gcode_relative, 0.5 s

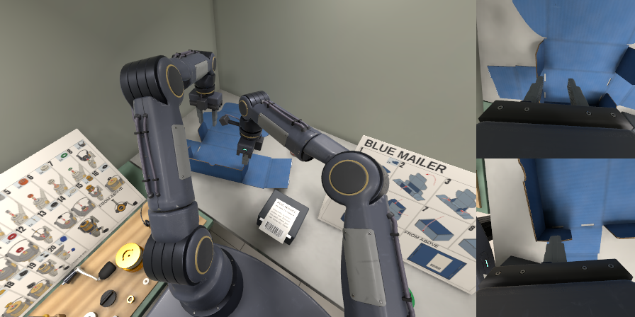R 418 260 89, -13 2 -99, 95 28 -12, 0. L 488 478 113, -12 -4 -99, 28 -96 0, 46. Base. Head 33 52. Camera 36 43 666, 52 33 -79, 54 -84 0

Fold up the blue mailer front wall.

T1 G91 G1 X0.0 Y0.0 Z0.0 A0.0 B0.0 C0.0 S0.3
T2 G91 G1 X18.4 Y35.1 Z-16.8 A-1.4 B5.7 C-0.1 S45.6
